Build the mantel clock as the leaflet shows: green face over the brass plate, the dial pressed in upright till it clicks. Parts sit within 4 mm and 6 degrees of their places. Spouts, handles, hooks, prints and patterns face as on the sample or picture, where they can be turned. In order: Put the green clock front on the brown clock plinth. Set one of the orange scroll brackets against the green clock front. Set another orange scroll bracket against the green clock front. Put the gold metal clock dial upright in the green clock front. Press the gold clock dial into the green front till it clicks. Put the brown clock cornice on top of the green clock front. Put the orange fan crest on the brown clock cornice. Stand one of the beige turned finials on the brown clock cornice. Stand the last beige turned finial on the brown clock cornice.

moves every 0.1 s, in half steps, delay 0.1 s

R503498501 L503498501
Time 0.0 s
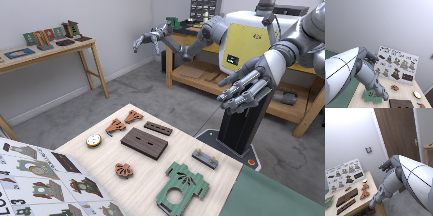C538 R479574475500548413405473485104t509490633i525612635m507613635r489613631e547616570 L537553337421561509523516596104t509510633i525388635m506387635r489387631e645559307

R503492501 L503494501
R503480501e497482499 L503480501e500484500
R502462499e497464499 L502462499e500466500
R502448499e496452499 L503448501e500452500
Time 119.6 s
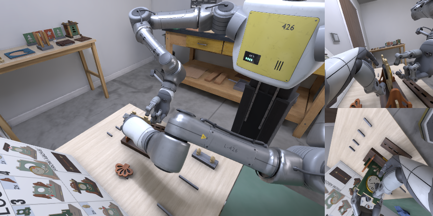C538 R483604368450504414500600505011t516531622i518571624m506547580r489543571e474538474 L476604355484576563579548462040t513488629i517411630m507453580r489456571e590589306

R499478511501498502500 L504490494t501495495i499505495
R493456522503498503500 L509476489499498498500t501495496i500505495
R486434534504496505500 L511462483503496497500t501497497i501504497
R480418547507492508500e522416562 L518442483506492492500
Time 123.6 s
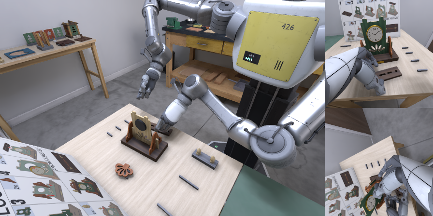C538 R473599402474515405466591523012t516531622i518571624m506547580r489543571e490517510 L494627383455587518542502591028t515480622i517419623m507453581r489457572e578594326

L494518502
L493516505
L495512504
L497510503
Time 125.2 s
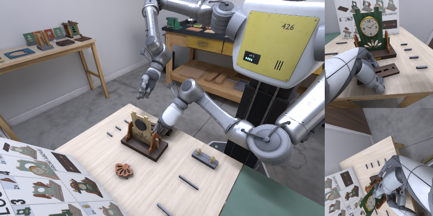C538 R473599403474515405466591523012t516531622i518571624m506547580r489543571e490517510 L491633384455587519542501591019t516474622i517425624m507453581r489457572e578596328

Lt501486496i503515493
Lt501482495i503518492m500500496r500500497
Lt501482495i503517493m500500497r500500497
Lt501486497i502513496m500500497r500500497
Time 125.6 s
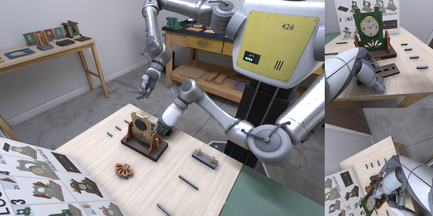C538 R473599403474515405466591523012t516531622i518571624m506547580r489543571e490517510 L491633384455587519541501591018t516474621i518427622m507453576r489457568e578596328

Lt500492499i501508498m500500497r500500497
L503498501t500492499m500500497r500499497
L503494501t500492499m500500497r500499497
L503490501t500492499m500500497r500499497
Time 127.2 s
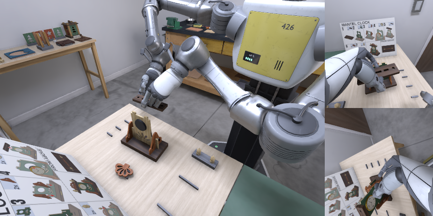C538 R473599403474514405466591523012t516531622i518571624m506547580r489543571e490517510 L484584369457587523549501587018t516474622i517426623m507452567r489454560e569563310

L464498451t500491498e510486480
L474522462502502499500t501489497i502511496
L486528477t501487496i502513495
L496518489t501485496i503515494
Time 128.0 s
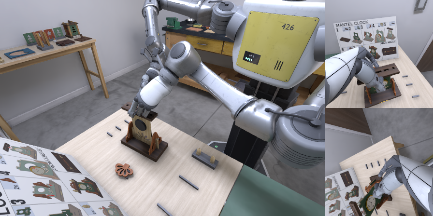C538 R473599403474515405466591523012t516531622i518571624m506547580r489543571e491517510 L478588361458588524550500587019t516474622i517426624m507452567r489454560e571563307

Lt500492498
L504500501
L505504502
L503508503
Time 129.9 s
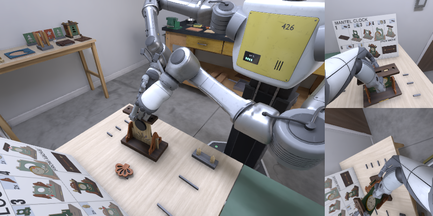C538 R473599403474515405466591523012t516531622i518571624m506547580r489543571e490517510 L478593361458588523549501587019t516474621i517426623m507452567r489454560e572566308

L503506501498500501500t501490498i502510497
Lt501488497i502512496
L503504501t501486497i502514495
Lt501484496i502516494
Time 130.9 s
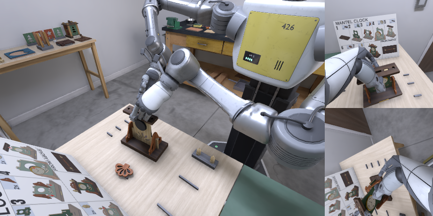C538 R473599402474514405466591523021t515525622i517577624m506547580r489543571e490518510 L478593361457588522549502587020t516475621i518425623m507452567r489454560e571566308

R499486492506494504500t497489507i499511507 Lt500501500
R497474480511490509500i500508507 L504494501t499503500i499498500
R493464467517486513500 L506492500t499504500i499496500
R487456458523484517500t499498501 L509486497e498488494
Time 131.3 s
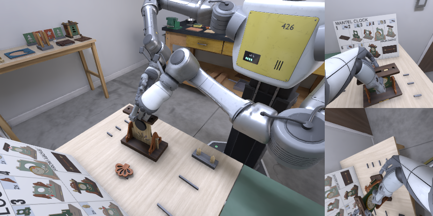C538 R472596400478519404461588527040t513512629i516590631m506547580r489543571e489515508 L478593361457588522549502587024t515477621i517423623m507452567r489454560e571566308

R485454450526482519500t500499500 L513476494t500501500i500497500m500501505r500502504
R483454445527480518500t500499500 L517464488499500503500t500500501m500501506r500503507
R482456441527482518500 L521448480498504505500t500500501i500499500m500500508r500503507
R483462440530482519500 L524436473497510510500m500500507r500501506
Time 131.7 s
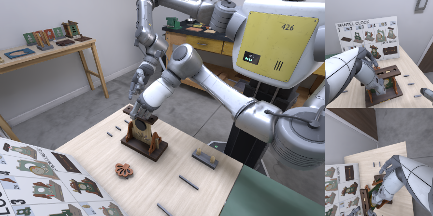C538 R468588389487535407447576536041t513511629i516590631m506547580r489543571e485509498 L480588360456587522549503587027t515479622i517419623m507453572r489456565e573563305

R482468436530484519500 L529422460494516515500m500500506r500500504e537462447
R483472432531484517500 L532412451491522518500e550456436
R484478429531486517500 L535408441492524520500m500500502r500500502e566458428
R485484431533486516500 L538412438493526522500e581470428
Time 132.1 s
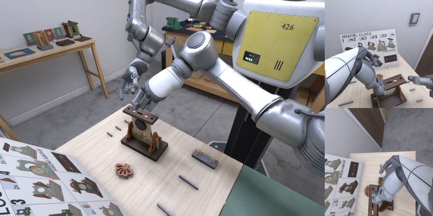C538 R464583376492553416433560544041t513511629i516590631m506547580r489543571e480504481 L485571351450584523559513580027t515479622i517419623m507453579r489457570e583555292

R484490429532488514500 L541418435493528523500e594476429
R485496427534488514500 L545424434491530524500e604482434
R487506426534488514500 L547432433494530525500e614486439
R490512427534490512500 L549442432494530525500
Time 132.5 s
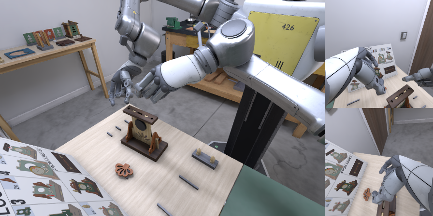C538 R460582362494572430424541550041t513511629i516590631m506547580r489543571e478500458 L493554338443576529570528565027t515479622i517419623m507453580r489457571e604550278

R493522431535492509500 L549452432496530525500
R495530432537492508500 L549462434496532525500
R500540432539492508500 L547476433496532525500
R503550435538492506500 L545488434498530524500
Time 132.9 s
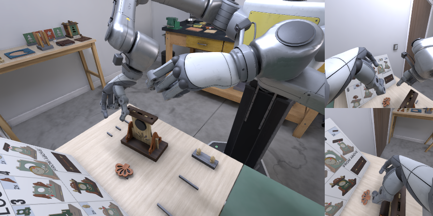C538 R458589348493587451418523552041t513511629i516590631m506547580r489543571e481503434 L502545325438567540577543547027t515479622i517419623m507453580r489457571e628549271

R507562440537492502500 L545500434498530526500
R511570447536494500500 L542510439500530525500
R516580454535494498500 L536518445500530523500
R519584462533494497500 L529520454500526519500
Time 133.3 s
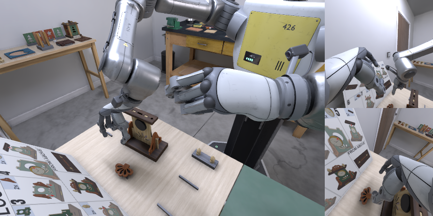C538 R460602337494597476415508552041t513511629i516590631m506547580r489543571e487515410 L511545312437557552576557530027t515479622i517419623m507453580r489457571e647549270

R518580473528494497500 L519518470500518513500
R515570482522496497500 L511512483501510508500
R510548492512498498500 L505504496499506504500
R506528500
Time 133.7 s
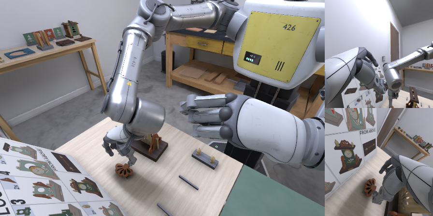C538 R464618331498600495413501550041t513511629i516590631m506547580r489543571e494528397 L515548305438552559574564521027t515479622i517419623m507453580r489457571e651547270

R503510503 L500496506500500500500
hold
R501498502500500500500
hold
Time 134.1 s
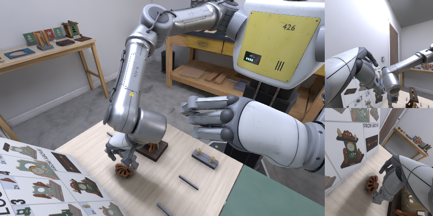C538 R464621331498600496413500550041t513511629i516590631m506547580r489543571e494529397 L515548305438552559574564521027t515479622i517419623m507453580r489457571e651547270

hold
hold
hold
R499496504 L500498506
R498496507 L499498509
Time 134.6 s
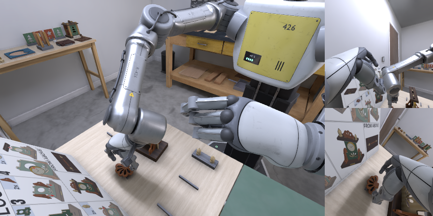C538 R464621331498600496413500550041t513511629i516590631m506547580r489543571e494529397 L515548305438552559574564521027t515479622i517419623m507453580r489457571e651547270

hold
hold
hold
R499502504
R499508504
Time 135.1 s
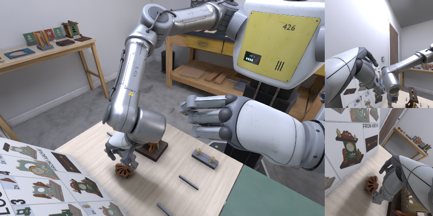C538 R464621332498600496413500550041t513511629i516590631m506547580r489543571e494529397 L515548306438552559574564521027t515479622i517419623m507453580r489457571e651547270

R499514503500498500500
R501518502
R501520502
R501520504
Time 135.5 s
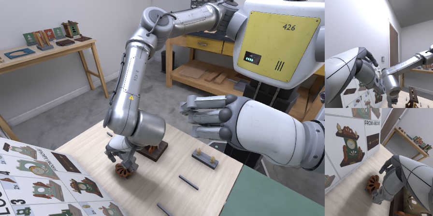C538 R464625331498600496413500549041t513511629i516590631m506547580r489543571e494532396 L515548306438552559574564521027t515479622i517419623m507453580r489457571e651547270

R501516504
R499512503
R499508503
hold
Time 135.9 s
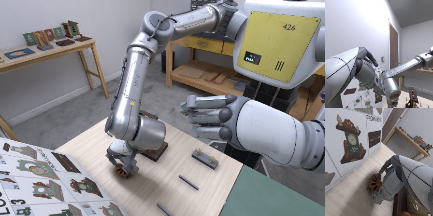C538 R463628331498600496413500549041t513511629i516590631m506547580r489543571e495534396 L515548306438552559574564521027t515479622i517419623m507453580r489457571e651547270

hold
R501500504
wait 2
Rt500501501
hold
Rt501503498
R501502502t501505494
Rt502508493
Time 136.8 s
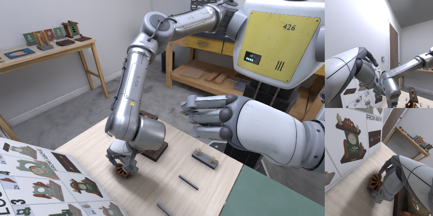C538 R464628331498600496413500549039t513513629i516591631m506547580r489543571e495534396 L515548306438552559574564521027t515479622i517419623m507453580r489457571e651547270

Rt500502499i500498500
R501498504t499502503i500493499m500500499r500500499
Rt499503503i501489499m501500496r500500497
Rt500506501i501488499
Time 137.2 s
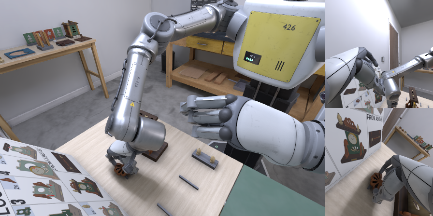C538 R463628331498600496413500549036t514516627i516590631m506547580r489543571e495534396 L515548306438552559574564521027t515479622i517419623m507453580r489457571e651547270

Rt500509499i501489499m500500496r500500497
Rt501511498m500500497r500500497
Rt501512498i501488498m500500497r500500497 Lt500499500i500501500
R501498504t501512498m500500497r500500497 L503500503497502503500t501495500i501505500
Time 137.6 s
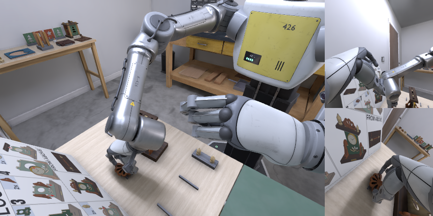C538 R463628331498600496413500549036t513516628i516589631m507547575r489543567e495534396 L515548306438552559574564521027t515479622i517419623m507453580r489457571e651547270

R501492504t500512498i501487498m500500497r500501497 L506504500496506508500
R505480502496498499500t501512498m500500497r500501497 L511508496492512513500t500498500i500502500
R510464499491494499500t501512498m500500497r500501497 L514510491489516518500t501490498i501510497m500500498r500499498
R516448497484490497500t501512498m500501497r500501498 L516512490487520524500t500499500i500501500m500501500r500499500e492510501
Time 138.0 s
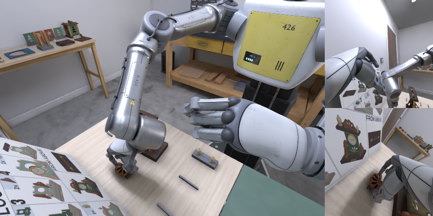C538 R464626331498600494412501548036t513516628i516589631m507547571r489544563e493530398 L516550305438550561570570514021t515475622i517424623m507453580r489457571e651547270

R523436494477488493500t501512498r500501498 L513516489486522528500t500493499i501507499m500500499r500500498e481514500
R530426488470484491500t501512498m500501498r500502499 L509518490485526529500t499504501i499496502m500500501r500500501e470512500
R535422484468482492500t501512498 L505514490485526529500m500500501
R539418478465482495500t501512497 L501516489484526527500
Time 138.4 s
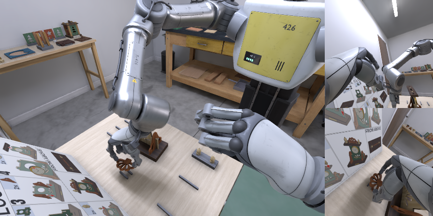C538 R469612328503597477408512538037t513516628i516589631m507548568r489546561e488518408 L519553302439545566556583496015t516471622i518427623m507453579r489456570e647550271

R543416470465484497500t501512497 L499516490484524527500i500498500
R550416466466486499500t501512498 L495514491484524527500
R556416461467488503500t501512498e506454511 L491516493486526528500
R565416463472492510500t501512498 L485516494486526528500
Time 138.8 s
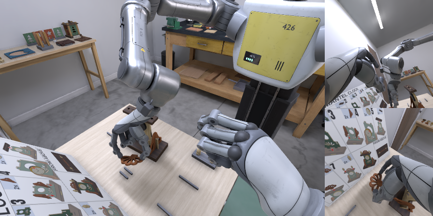C538 R479595320508589455405521524037t513516628i516589631m507548568r489546561e486507414 L518556299443541571536590478019t516474622i517424623m507453580r489456571e637553271

R570418465477496514500t501512498 L482516496486526526500
R579420471483500519500t501512498 L480516496486526526500
R583422478491502522500t501512498 L477516500486526526500
R582430486495504523500t501512498 L475514502487524524500
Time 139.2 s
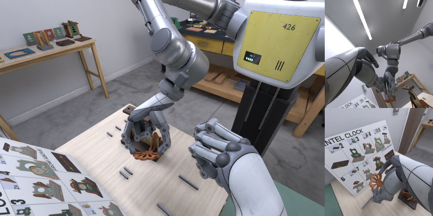C538 R494578312499581442403513519037t513516628i516589631m507548568r489546561e494496408 L515560298449537578512593464019t516474622i517424623m507453580r489456571e620557275

R574442493499506522500t501512498 L478512503488520521500
R555458500501506516500t501512498 L485508505491514516500
R535472503502504512500t501512498 L489504506494508508500
R516486503t501512498 L496500506497504503500
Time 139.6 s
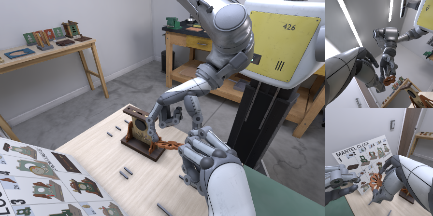C538 R506567311486580442403499522037t513516628i516589631m507548568r489546561e504488401 L511563298454536581495590457019t516474622i517424623m507453580r489456571e607558279

R505496502t501512498 L499498504
Rt501512498
Rt501512498
Rt501512498 L501498504
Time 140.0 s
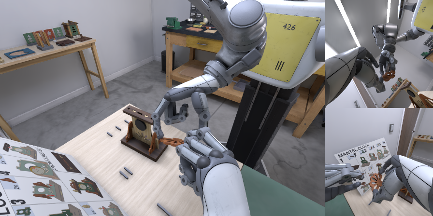C538 R508567311485580442403498523037t513516628i516589631m507548568r489546561e505488400 L510563298455536581494590456019t516474622i517424623m507453580r489456571e606558279

Rt501512498
Rt501512498 L500498506t500496500i500503500
Rt501512498 L498500507t501495500i500505500
Rt501512498 L494502513499502496500t501495500
Rt501512498 L491502518498504494500t501495500i501505500
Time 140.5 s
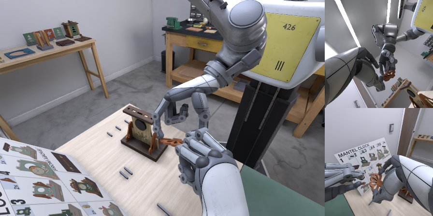C538 R508567311485580442403498523037t513516628i516589631m507548568r489546561e505488400 L510563299455537582494590456013t516470622i518428623m507453580r489456571e605558280

Rt501512498 L489504523498504494500t501495500i501505500
Rt501512498 L488506525t501495500i501505500
Rt501512498 L488508525497502497500t501495500i500505500
Rt501512498 L488508527t501495500i500505500
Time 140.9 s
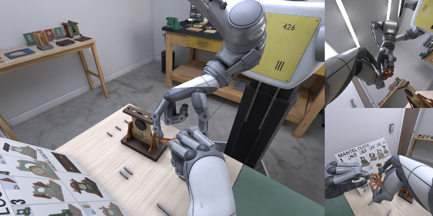C538 R508567311485580442403498523037t513516628i516589631m507548568r489546561e505488400 L507565303458539582496589455004t517464622i519434624m507453580r489456571e602558281

Rt501512498 L490508525t501495500i500505500
Rt501512498 L491506524t501495500i501505500
Rt501512498 L493504517t501495500i501505500
Rt501512498 L498502511t500498500i500505500
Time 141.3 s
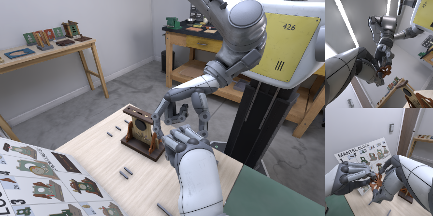C538 R508567311485580442403498523037t513516628i516589630m507548568r489546561e505488400 L505567307459540582496589455000t518458622i519439624m507453580r489456571e601559282

Rt501512498 L501500508t500501500i500505500
Rt501512498 Lt501491496i502508495m500500499r500500499
Rt501512498 Lt502481492i503515490m500500497r500500497
Rt501512498 Lt503474487i504520485m500500496
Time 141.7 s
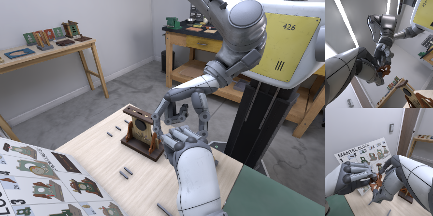C538 R508567311485580442403498523037t513516628i516589630m507548568r489546561e505488400 L505567307459540582496589455000t518458622i521442623m507453579r489456570e601559282

Rt501512498 Lt503477489i503519487r500500497
Rt501506499i501494500 Lt502483492i501514491m500500497r500500497
R501500502t500500501i500499500 Lt501489495i501509495m500500497r500500497
Rt500499501i500501501 Lt501487494i501510494m500500497r500500497
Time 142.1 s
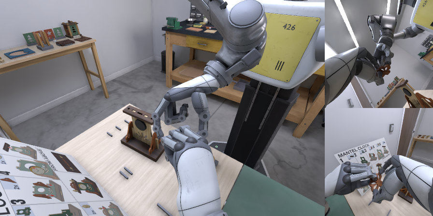C538 R508567311485580442403498523037t513515628i516589631m507548568r489546561e505488400 L505567307459540582496589455000t518457622i521442623m507453574r489456566e601559282

R501498504 L500498506t502485493i501512492m500500497r500499497
R500494506t500498502i500502502 Lt502482492i502514491m500500497r500499497
R501490510i500502502 Lt502487495i502509495m500500497r500499497
R503482516t499496505i500505504m500500501 L500498506t502488495m500500497r500499497
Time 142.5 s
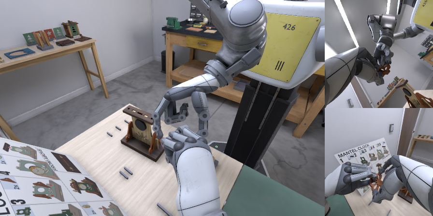C538 R508566311485580442403498523040t513514630i516591633m507548568r489546561e504487401 L505567308459540582496589455000t518457622i520442623m507453571r489455562e601559282

R505474521t499495504m500499506r500498505 L499498509498500501500t501488495i501509495m500499498
R506468536502500499500m500498508r500499506 L495500521491502503500t501489495m500499498r500499499
R506468553504498499500t499496501m500498508r500499506 L486500539483504506500
R504466573506496498500m500500506r500499506 L477502555476508510500
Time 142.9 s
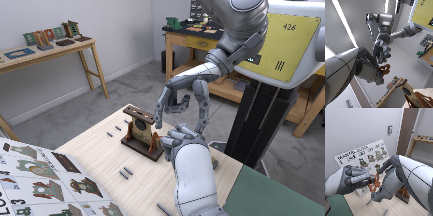C538 R509560318485581443402498522046t512508634i516595636m507546575r489545566e503483406 L503568311459544580494586450000t518457622i519441624m507452568r489454560e600558282

R502468592509496495500m500501504e478464571 L469504568470510512500
R503470607511496494500m500501503r500499503e478464584 L467506575466510512500
R503470611511494494500e477468593 L466504579464510512500
R503472613513494495500 L468504579465510514500t501488494i502511494m500499500
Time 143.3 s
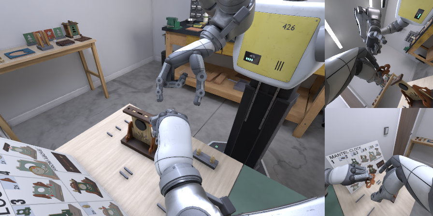C538 R509554338490584447402500518048t511507634i516595636m507547580r489544571e499475424 L496570325460557572482572433000t518457622i519441624m507452568r489454560e592553285

R503470613513494495500 L467506577465512514500t501489495i502510495
R504472615513494495500 L467508575465512514500t502486494i503512493
R503472613513494494500 L465508576465512514500t501489495i502509495
R503474607513496494500 L465510578465512516500t501489495
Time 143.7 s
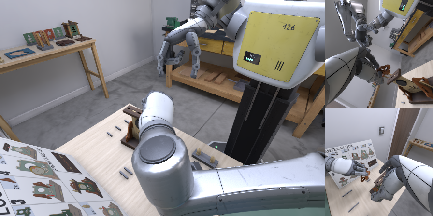C538 R510549361495589454401501514049t511507634i516595636m507547580r489544571e495470446 L489573340459570559469551419000t519456622i522441624m507451568r489454560e583546290

R504476596511496496500 L467508577465512516500t501490495i499510494
R505480575509496497500e502498580 L469508574465512516500t501490496e451458540
R504486547508498497500 L470510572467512516500e454460544
R502492525 L475514562473510514500t501489495i502510495
